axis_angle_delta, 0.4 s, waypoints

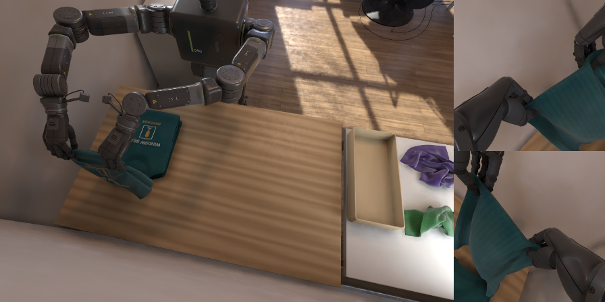R 641 -327 321, 17 3 -98, 97 18 17, 2, tips 21 62 116, 23 81 129, 4 77 127, -12 76 122, -27 78 109. L 670 -146 356, 37 -11 -92, -88 26 -39, 4, tips 14 -31 125, 21 -51 126, 3 -49 126, -13 -48 122, -28 -48 109. Base. Camera 840 287 1070, -39 -11 -92, -24 97 -1

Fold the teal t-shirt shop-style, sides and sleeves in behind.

right position: -0.4 1.4 -0.1; rotation: -0.18 0.59 0.78 1.5; gripper: 0.0; thumb: -0.1 1.3 -1.0; index: -0.1 -1.5 -0.1; middle: 0.0 -0.4 -0.1; ring: -0.1 0.0 0.0; little: 0.0 0.0 0.0
left position: -0.4 1.7 -0.1; rotation: 0.19 0.98 0.09 1.5; gripper: 0.1; thumb: 0.6 -4.0 -1.9; index: -0.3 2.2 -1.1; middle: 0.3 1.3 -0.7; ring: 0.0 0.1 -0.1; little: 0.0 0.0 0.0
base: -0.1 0.0 0.0
